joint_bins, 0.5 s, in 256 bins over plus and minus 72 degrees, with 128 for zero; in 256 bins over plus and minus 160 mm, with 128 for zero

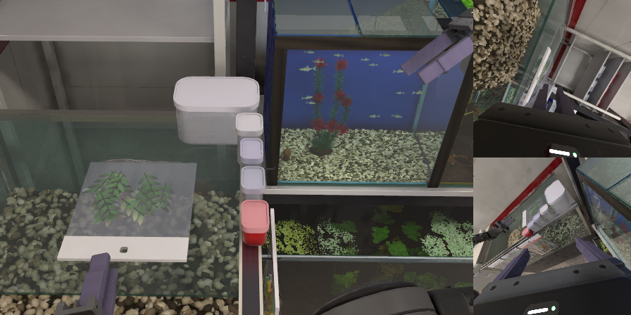R joints -14 -13 -21 128 35 48 118, 445 -127 175, 38 70 -60, 60 -68 -42, 110. L joints 66 38 11 80 65 81 -31, 537 488 75, 76 -64 -11, 21 8 97, 20. Torso joints 470. Camera 93 670 663, 54 -53 -65, -70 -72 0

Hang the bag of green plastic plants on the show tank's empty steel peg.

128 128 128 128 128 128 128 255 135 146 149 104 106 128 123 47 128
